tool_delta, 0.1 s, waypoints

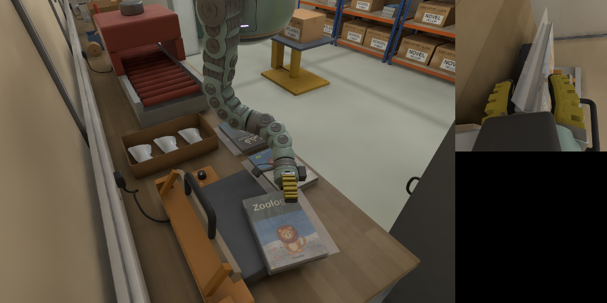R 129 572 452, -3 31 -95, 0 -95 -31, 47. Camera 630, -4 64 77, 100 7 0

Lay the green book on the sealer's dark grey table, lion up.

R500500500500500499498
